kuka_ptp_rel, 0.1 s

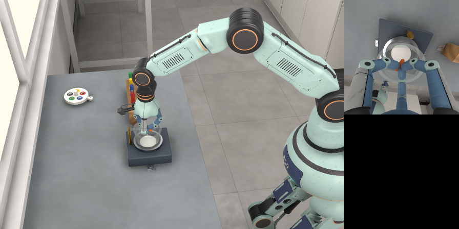R joints 18 41 79 3 53 89, 549 -188 109, 1 0 -100, -33 -94 0, 4, tips 0 -14 133, 7 4 133, -6 4 133. Torso joints 273. Base. Camera 658 876 1109, -14 -74 -66, -98 19 0

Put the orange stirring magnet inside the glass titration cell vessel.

GRIP(0.8)
SET_thumb({thumb_x 0.0, thumb_y -2.1, thumb_z 0.9})
SET_index({index_x 4.0, index_y 2.0, index_z 1.0})
SET_middle({middle_x -4.0, middle_y 3.0, middle_z 1.0})
